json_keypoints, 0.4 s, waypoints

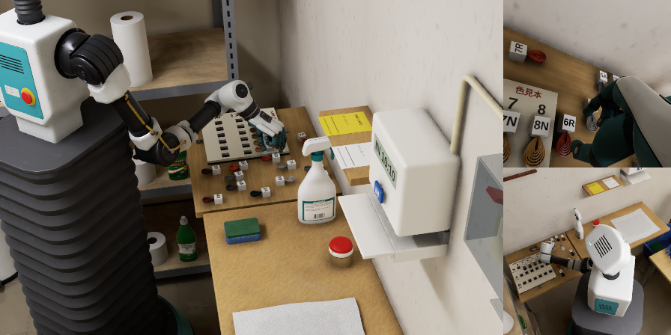R 474 -386 875, 0 -1 -100, 34 -94 1, 22, tips 15 21 124, 15 73 125, 6 43 74, -10 40 65, -21 39 59. Base. Camera -1058 -1338 2092, 67 46 -58, 53 -85 -5
{"arm": {"points": [474.3, -385.5, 995.4, 466.6, -366.7, 875.2, 481.0, -406.3, 875.5], "thumb": [15.1, 21.2, 124.1], "index": [15.4, 73.3, 125.5], "middle": [6.3, 43.4, 73.9], "ring": [-9.8, 39.9, 65.5], "little": [-21.1, 39.0, 59.4]}, "base": [0.0, 0.0, 0.000]}

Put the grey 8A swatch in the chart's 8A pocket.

{"arm": {"points": [434.2, -420.5, 994.9, 437.1, -402.4, 874.4, 427.8, -443.4, 875.4], "thumb": [15.0, 21.3, 124.1], "index": [15.3, 73.7, 125.4], "middle": [6.2, 43.7, 73.3], "ring": [-9.9, 39.9, 65.6], "little": [-20.9, 39.1, 58.6]}, "base": [0.0, 0.1, 0.000]}
